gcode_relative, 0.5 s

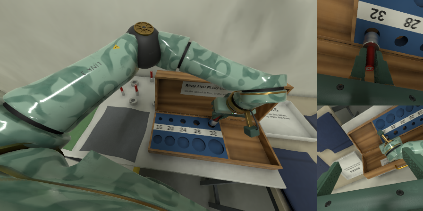R 295 -199 500, 12 1 -99, 0 100 1, 110. L 460 -105 108, 25 7 -96, -27 96 0, 15. Base. Head 23 52. Camera 147 29 478, 57 24 -78, 39 -92 0

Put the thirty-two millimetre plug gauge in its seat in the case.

T2 G91 G1 X0.2 Y0.5 Z-13.3 A0.0 B0.0 C0.0 S0.0
